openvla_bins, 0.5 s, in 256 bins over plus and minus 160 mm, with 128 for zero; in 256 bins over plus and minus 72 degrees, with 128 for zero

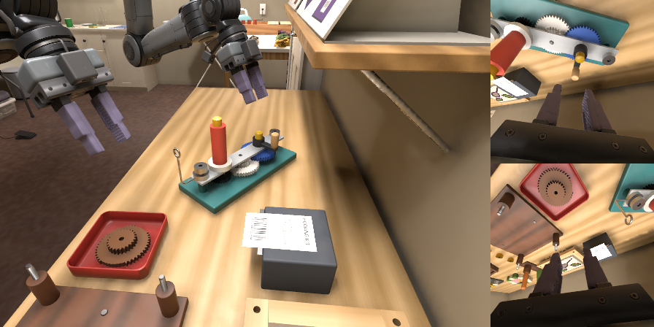R -202 -34 396, 43 86 26, 50 -47 73, 36. L 25 -163 644, 38 90 20, 64 -41 65, 36. Base. Camera 409, 0 -84 -54

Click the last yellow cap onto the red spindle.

done
